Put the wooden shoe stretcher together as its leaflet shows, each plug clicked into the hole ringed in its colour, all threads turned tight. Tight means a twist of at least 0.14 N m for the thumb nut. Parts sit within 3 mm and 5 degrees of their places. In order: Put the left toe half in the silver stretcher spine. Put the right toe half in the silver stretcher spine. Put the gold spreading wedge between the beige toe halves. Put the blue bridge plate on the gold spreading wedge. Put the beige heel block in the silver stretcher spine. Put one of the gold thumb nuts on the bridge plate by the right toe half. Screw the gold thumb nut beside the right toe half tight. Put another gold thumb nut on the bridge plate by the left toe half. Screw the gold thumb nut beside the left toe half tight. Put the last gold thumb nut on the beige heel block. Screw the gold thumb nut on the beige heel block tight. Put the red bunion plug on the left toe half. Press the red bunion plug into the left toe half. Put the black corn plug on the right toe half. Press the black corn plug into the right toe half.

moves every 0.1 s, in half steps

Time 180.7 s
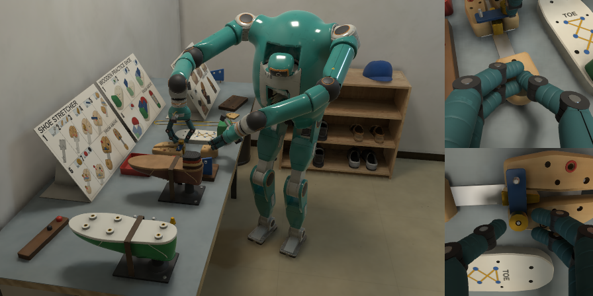C528 R457694629499600500400499505026t500478645i512521646m488521646e467632703 L489692617433561542553501585000t500506645i512497646m488497645e597638619

R500498500500394500500
R498500500500396500500
R498502500500396500500e492488503
R498502500498396500500
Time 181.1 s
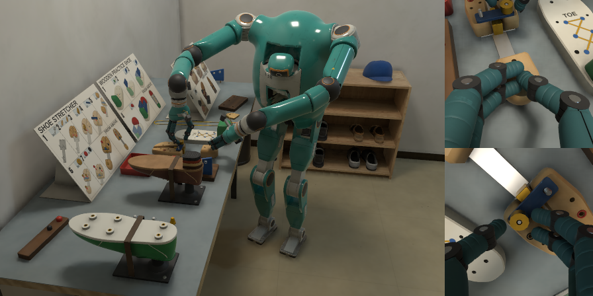C528 R457694629499600500425499434026t500478645i512521646m488521646e466630704 L489692617433561542553501585000t500506645i512497646m488497645e597638618

R500500500498396500500
R498498500500396500500
R498500498500396500500
R498502498500394500500
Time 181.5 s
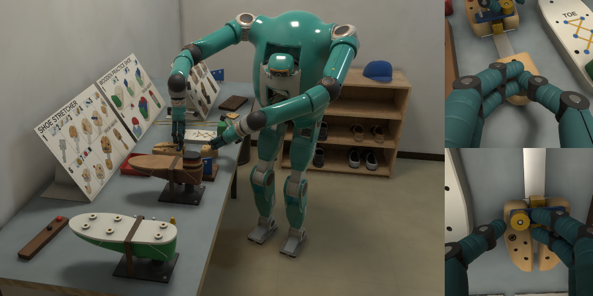C528 R457694629499600499483499401026t500478645i512521646m488521646e466629704 L489692617433561542553501585000t500506645i512497646m488497645e597638618

R498502498500394500500
R500502498498396500500e498490498
R500500498498396500500
R498500498500396500500
